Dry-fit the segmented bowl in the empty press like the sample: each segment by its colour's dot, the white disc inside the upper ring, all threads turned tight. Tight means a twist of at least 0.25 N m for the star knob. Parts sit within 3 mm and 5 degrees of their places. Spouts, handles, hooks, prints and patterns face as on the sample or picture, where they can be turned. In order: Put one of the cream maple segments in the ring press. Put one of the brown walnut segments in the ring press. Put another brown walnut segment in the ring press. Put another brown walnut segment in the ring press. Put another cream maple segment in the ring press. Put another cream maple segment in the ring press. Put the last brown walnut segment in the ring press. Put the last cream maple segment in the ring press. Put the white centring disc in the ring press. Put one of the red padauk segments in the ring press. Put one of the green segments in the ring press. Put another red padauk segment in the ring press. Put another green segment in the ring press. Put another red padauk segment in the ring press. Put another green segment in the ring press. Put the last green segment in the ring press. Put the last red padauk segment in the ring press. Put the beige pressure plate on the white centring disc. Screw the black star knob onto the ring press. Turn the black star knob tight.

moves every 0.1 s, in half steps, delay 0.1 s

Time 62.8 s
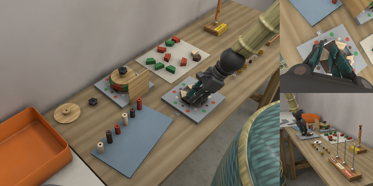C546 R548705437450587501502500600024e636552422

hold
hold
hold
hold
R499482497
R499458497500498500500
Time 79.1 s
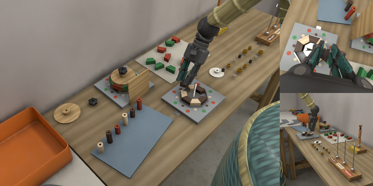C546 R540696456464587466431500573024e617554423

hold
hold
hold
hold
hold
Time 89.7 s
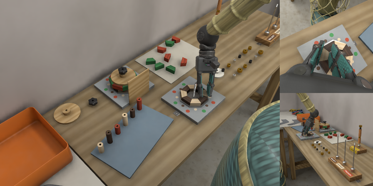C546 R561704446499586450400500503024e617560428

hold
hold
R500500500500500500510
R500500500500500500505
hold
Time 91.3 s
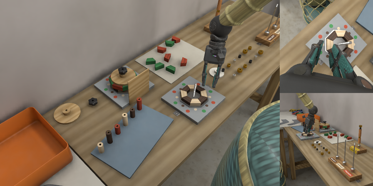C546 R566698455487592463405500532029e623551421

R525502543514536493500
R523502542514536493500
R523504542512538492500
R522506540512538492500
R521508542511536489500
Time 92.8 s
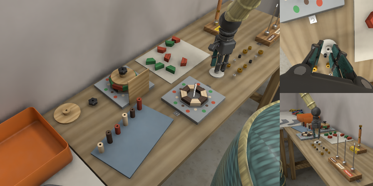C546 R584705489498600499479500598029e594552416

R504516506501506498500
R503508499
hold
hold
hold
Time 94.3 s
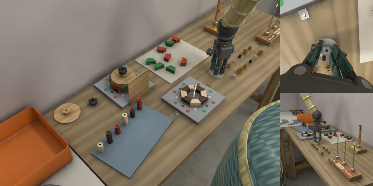C546 R585712490500600500483500599029e590558419

hold
R500502500
hold
hold
R500500500500500500482
hold
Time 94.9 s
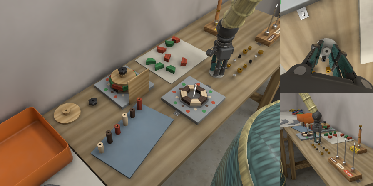C546 R585714491500600500483500599029e590559420

hold
hold
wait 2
R496500498
R493500497
R488500497
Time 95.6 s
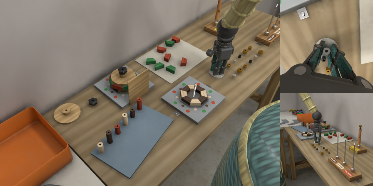C546 R585714490500600500483500599020e590559420

R488500497
R487500499
R488500497
R488500497
R488500497
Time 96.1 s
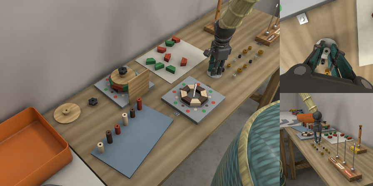C546 R582714490500600500483500599020e588559419

R492500499
R496500500
hold
hold
hold
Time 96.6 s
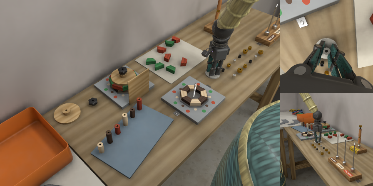C546 R580713490500600500483500599020e586559419

R500480500e506488492
R499458497e507472479
R492428488500490500500e507452462
R483410478500478500500e509440447
R469414456498472499500e504438439
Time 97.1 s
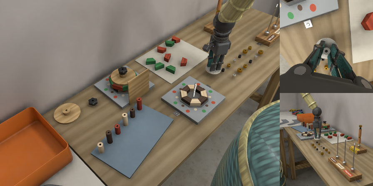C546 R579702488499600500478500598020e588553414

R457430438498468499500e499442436
R447446425498464499500e494448437
R440458420500466500500e493456440
R439468418500466500500e491460444
R438474415498466499500e492466447
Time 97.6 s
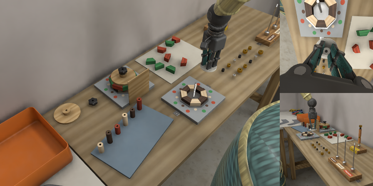C546 R566686470500600501450499586020e587538397

R438482415498466499500e492472451
R441488419497466501500e490478457
R450498433497474501500e489486469
R466506453497484501500e491494485
R482514475e494502500
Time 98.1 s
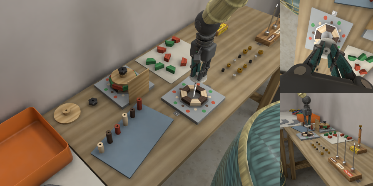C546 R551683450500600500428500569020e584531384

R494514493500498500500e499504508
Re501504507
hold
hold
hold
hold
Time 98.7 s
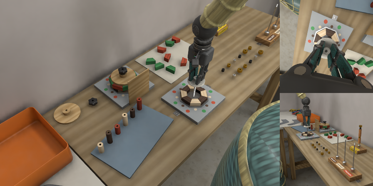C546 R550685448500600500426500567020e583531384

R500504500
R499508497
R499508497
R500508500
R500508500
R500508500
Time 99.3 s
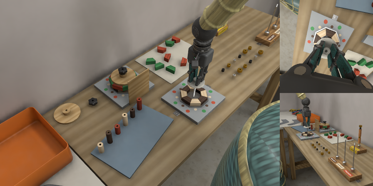C546 R550687448500600500426500567020e582532385

R500508500
R500508500e508504512
Re511502511
hold
hold
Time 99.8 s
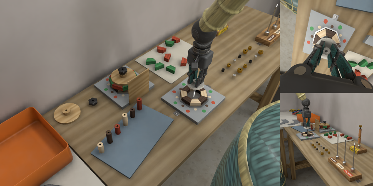C546 R550689448500600500426500567020e583533388

hold
R500512500
R500524500
R500528500
R500526500
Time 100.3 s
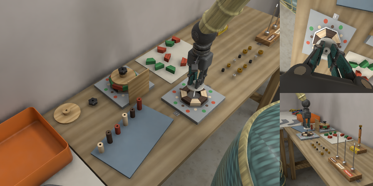C546 R550692448500600500426500567020e582535389

R499528497
R499528497e502516525
R500528500
R500526500499500502500
R500520500
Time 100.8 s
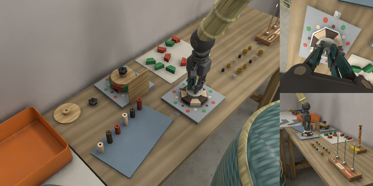C546 R550699448500600500426500567020e581539395

R498514499
R498510499
R500506500
hold
hold
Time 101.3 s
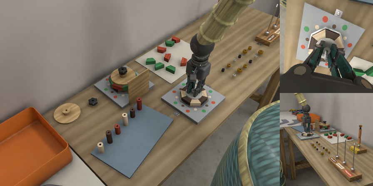C546 R550703448500600500426500567020e580541397

R500500500500500500512
hold
hold
hold
hold
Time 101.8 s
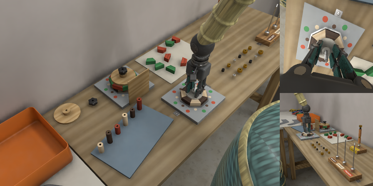C546 R550703448500600500426500567032e580541398

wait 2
R500480500e511488489
R500454500500502500500e525474478
R504422506497512503500e544458469
R509402515493524506500
R514396534492530509500
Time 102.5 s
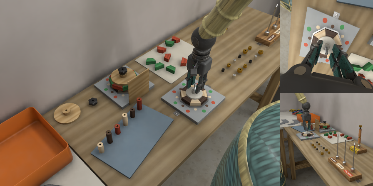C546 R550694448499600499429500570032e585536393

R518406549491530511500
R521422569491532511500
R520438587493532512500
R516462600493532512500e543520547
R510484611495532511500e533534562
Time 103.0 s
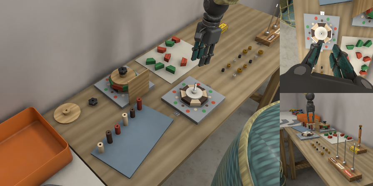C546 R555671463488599493451500587032e601529392

R500506613497532512500e521546569
R491520609496530514500e512554570
R482530605498532514500e502562572
R472538603499532513500e495564569
R462544599501532513500e489570567
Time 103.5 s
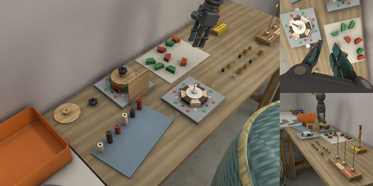C546 R554672493474596494479501598032e606542410

R456550594503532514500
R448552587503532514500
R442554582503532514500
R433556576505534515500
R428558572505534515500
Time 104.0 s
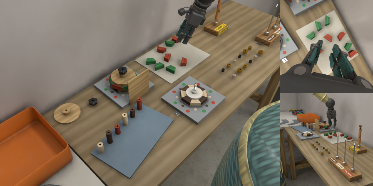C546 R542684518463593502509501600032e601562426

R423558563506532516500
R419558557507532514500
R429550544506524511500
R443540528506516507500
R469528513
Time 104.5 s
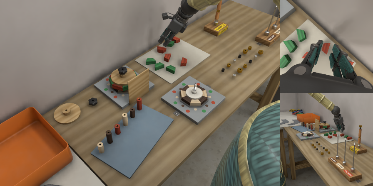C546 R523699535455588516536501593032e590581434

R486518503
R496510498502502501500
hold
hold
hold
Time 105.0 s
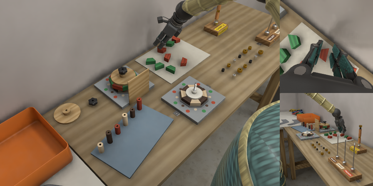C546 R519704536454587520540500592032e587585435

hold
R498504499
R498508499
R498510499
R498510499
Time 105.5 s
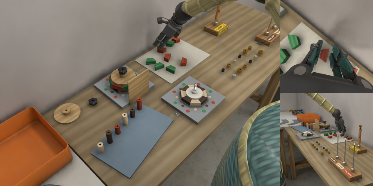C546 R519705536454587520540500592032e587586436

R499510497
R499510497
R500510500
R500510500
hold
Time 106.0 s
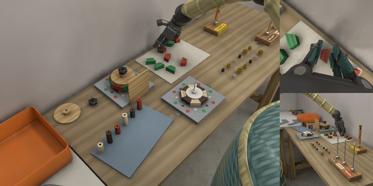C546 R519708536454587520540500592032e587587436

hold
hold
hold
R500500500500500500486
hold
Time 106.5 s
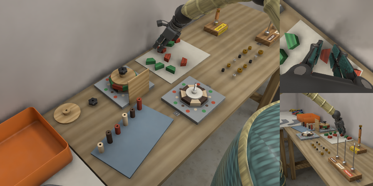C546 R519708536454587520540500592032e587588437

hold
hold
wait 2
R500478500
R501456498500498500500
R505442489500486500500
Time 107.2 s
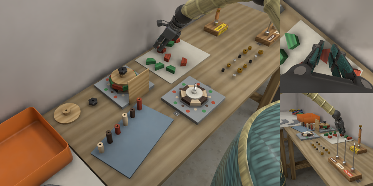C546 R519707536454587520540500592025e587587436

R507446479498472499500
R511456474498464499500
R510468467497462501500
R511472463499460502500
R511476459500460500500
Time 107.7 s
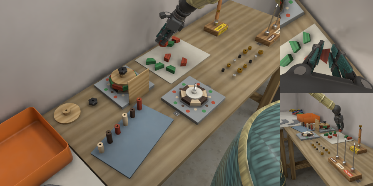C546 R521694531451587509517500599025e594580435

R513480458498460499500
R512484457498460499500
R513486460498460499500
R512486457498460499500e527496503
R512486457500460500500
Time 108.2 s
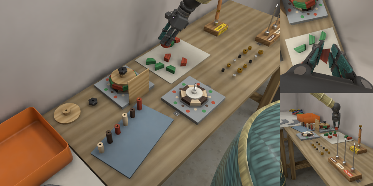C546 R524689520451587490480500598025e602577436

R512488457500460500500
R511490455498460499500
R511490455498462499500
R512490455498462499500
R512492455498460499500
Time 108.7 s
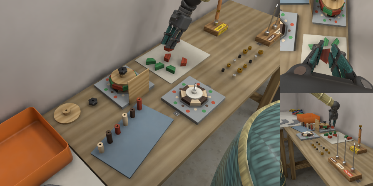C546 R527686508458587474446499584025e606575436

R511494455498460499500
R509494454498460499500
R511494455500462500500
R511494455500462500500
R511494455498460499500
